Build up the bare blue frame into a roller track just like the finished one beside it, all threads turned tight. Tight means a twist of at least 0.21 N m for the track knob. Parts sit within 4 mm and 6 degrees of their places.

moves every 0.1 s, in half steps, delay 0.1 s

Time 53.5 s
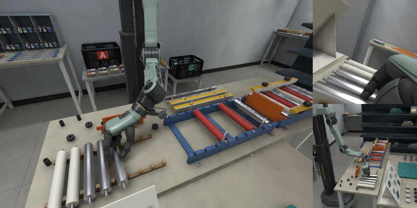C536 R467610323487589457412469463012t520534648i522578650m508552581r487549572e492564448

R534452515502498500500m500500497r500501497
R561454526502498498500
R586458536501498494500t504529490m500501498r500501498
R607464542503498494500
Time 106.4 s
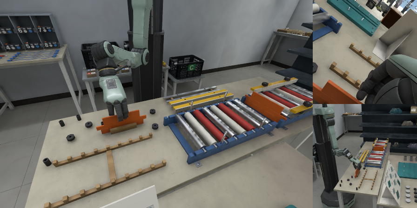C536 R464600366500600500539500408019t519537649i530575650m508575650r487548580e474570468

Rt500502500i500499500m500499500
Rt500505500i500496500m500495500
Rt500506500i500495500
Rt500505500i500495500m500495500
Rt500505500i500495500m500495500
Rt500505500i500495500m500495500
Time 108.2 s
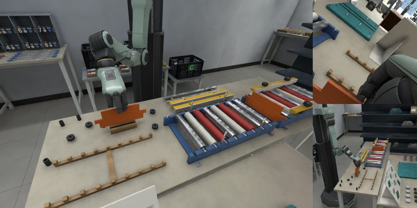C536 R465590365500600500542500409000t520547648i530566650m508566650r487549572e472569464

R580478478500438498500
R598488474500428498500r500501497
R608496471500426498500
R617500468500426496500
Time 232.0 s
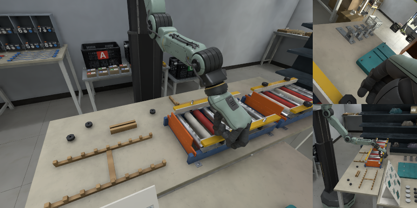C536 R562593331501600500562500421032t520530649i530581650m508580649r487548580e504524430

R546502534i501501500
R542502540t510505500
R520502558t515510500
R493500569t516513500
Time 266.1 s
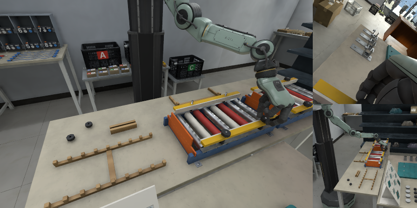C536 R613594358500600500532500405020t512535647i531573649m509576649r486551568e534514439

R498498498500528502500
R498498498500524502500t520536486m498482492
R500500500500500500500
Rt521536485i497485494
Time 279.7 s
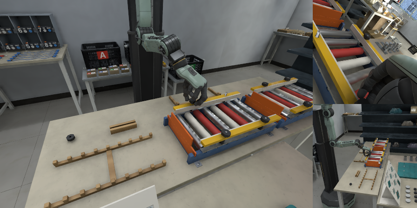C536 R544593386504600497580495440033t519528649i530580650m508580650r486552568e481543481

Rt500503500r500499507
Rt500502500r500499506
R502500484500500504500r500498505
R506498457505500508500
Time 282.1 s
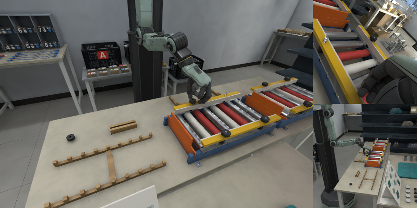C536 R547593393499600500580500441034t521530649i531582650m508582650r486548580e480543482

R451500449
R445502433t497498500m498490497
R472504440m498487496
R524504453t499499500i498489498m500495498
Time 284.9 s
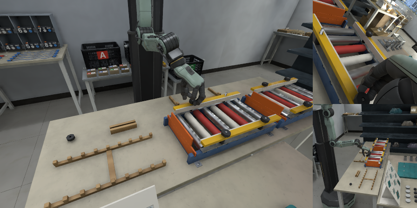C536 R539593386501600500581499441038t520531649i533591651m508585650r486548580e481543480

R557500482i499494499m500500501
R552498515i500499500m501502501
R538500536
R535500545t507504500
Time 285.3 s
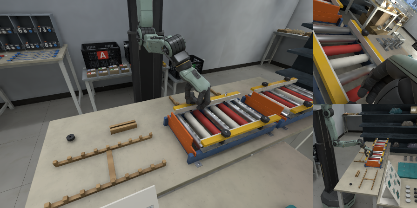C536 R546593381499600500580501440036t513526649i530581650m508582650r486548580e484542474

R517498553t512510500i500501500
R484500562t512516499
R456502539t505508499
R450500487t500501500
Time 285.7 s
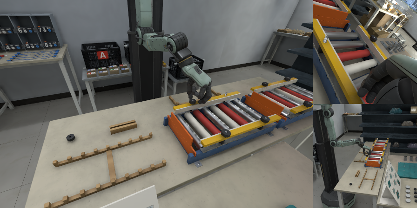C536 R548593393500600500580500441033t521530649i531582650m509583650r486548580e480543482

R451500449t497498500m499498499
R445504433m497490497
R453504448t498498500m497487496
R470504479i498489499m499496499
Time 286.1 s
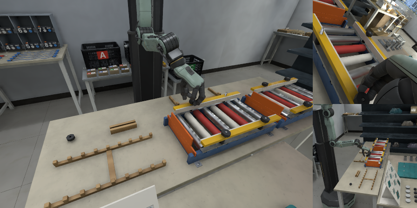C536 R539593386501600500581499441038t520531648i533592651m508585650r486548580e481543480

Ri499490498m500500501
Ri500497499m501502501
R504500500
R523500492
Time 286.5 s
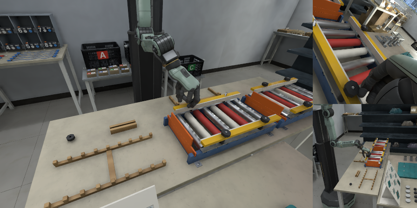C536 R534593383500600500580500440032t519530648i531581649m508582650r486548580e481543478

R556500476i500501501
R567498485i500502501
R550498515
R534500537
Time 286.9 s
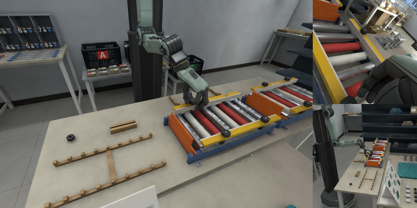C536 R544593380500600501580501440034t519529648i531582650m508583650r486548580e484542473

R535500545t507504500
R517500553t514509501
R484500562t514516500
R458502540t506509499
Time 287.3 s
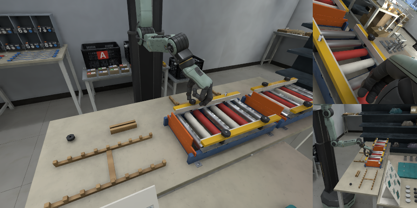C536 R549593389500600500580500441038t518525649i530582650m508583650r486548580e482543479

R451500489t499501500
R451500449t497498500
R445502433t497497500m498491498
R472504438t498498500m498486497
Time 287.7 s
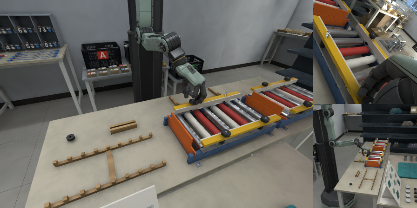C536 R541593390501600500581499441038t521532649i531584650m510593652r486548580e480543482

R523502449i497489498m499493498
R554498479i499493499m500499500
R550498515i500499500m500502501
R538500538
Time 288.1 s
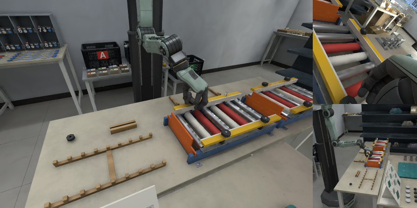C536 R543593380500600501580500441032t519530649i530582650m508580649r486548580e484542473

R537500545t506503500
R518500557t515505501i500501500m500501500
R483500576t520509502
R465500556t523512501
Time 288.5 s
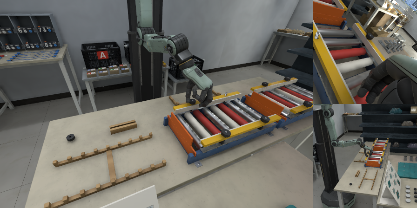C536 R548594387499600500581500441041t502522647i531582650m508582650r486548580e482543478

R457500494t507503500
R452500446t500499500
R445502427m498494498
R460504440t496498500m497486497
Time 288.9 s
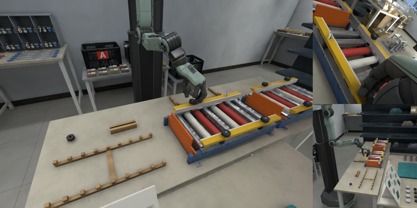C536 R542593391501600500581500442037t523532649i531582650m512594652r486548580e480543483

R501502472i497491499m499491498
R531498505t499499500i498491499m500499500
R534498523i499495499
R524502522i500499500
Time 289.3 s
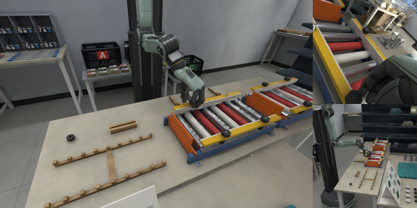C536 R540594384500600501580500441032t519530649i531582650m508580649r486548580e482543477

R511502509m500501500
R500500500i501502500m500501500
Ri500501500
hold
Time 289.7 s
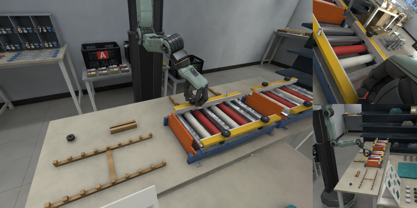C536 R544594386500600500580500440033t519530649i531581650m508582650r486548580e482543479

Rt500504500i500496500m500497500
Rt500505500i500495500m500495500
Rt500505500i500495500
Rt500500499i500495500m500495500
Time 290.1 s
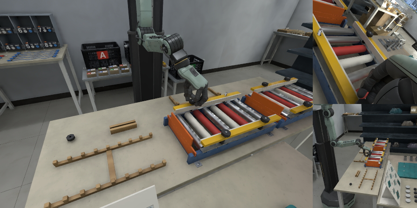C536 R544594387500600500580500440028t519532649i531579650m508580650r486548580e482543479

Ri500495500m500495500
Rt500501500i500499500m500499500
Rt501515497i499495498m499495497r500501498
Rt503529492i498489496m499489495r500500496
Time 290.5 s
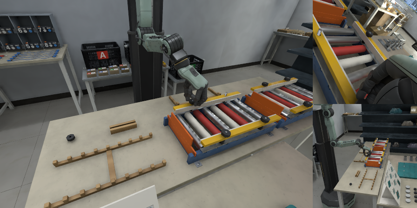C536 R544594386500600500580500440025t519531648i531575650m508577650r486548580e482543479

Rt504538486i498484494m499484493
Rt504535486r500500496
R502500498500510500500t504535486i497483494m499483493r500500497
R502500498500528500500r500500497
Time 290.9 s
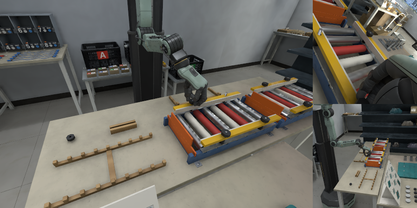C536 R544594387500600500580500440021t520536648i531574650m508577649r486548575e482543479

R502500498498538500500r500501497
R500500498498542500500r500501497
R500500496500544500500
R500500496500546500500t510534487m500482492r500501497
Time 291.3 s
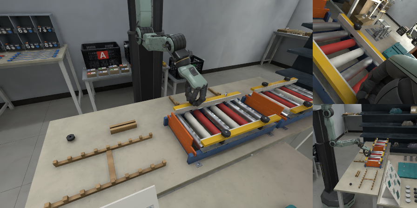C536 R544594387500600500563500423020t515537648i531574649m507577650r486549571e480543483

R498498496498540500500
R497498494498528500500t514534487r500501498
R498498496500518500500r500502498
R498498496500516500500
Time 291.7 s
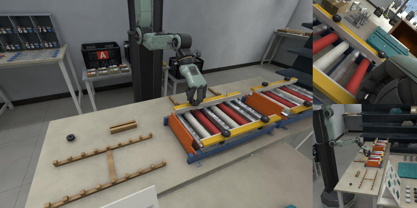C536 R544594387500600500541500409019t513536648i531572649m507577650r486550569e480543484

R498498496500518500500t515535487
R498500500500498500500
Rt517535486
hold
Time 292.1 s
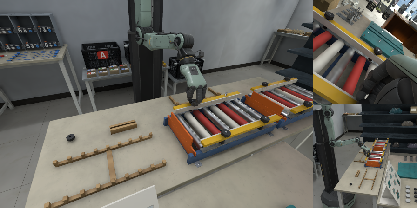C536 R544594387500600500536500407019t513537648i531572649m507577650r486552567e480543484

R500500498
hold
Rt514530489i497486495m500484493
Rt506513497i499494498m500493498
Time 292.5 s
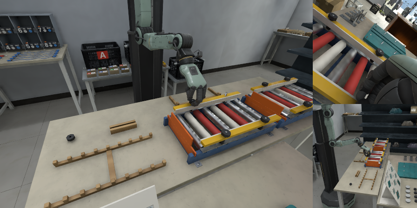C536 R544594387500600500538500407019t514536648i531573649m508577650r486552567e480543484

Rt500499500i500501500m499500500
Rm500501500
hold
Rt501500500i500501500m500501500
Rt501499500i500503500m500502500
Rt503494500i499507500m500506500r500499502
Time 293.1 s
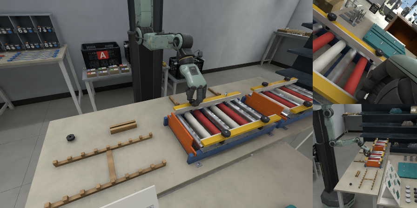C536 R544594387500600500537500407024t513534648i532574650m507579650r486552567e480543484

Rt505491500i500512500m500509500r500497507
Rt505493500i499511500m501507500r500497508
Rt503497500i500505500m501503500r500498508
Rm501499500r500499506
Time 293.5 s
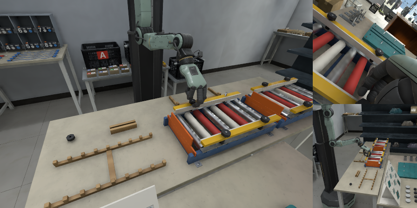C536 R544594387500600500537500407041t518526648i531586650m507587650r486549573e480543484

hold
R500486500m500499500r500500502
R498470500r500500501
R481466492500502500500
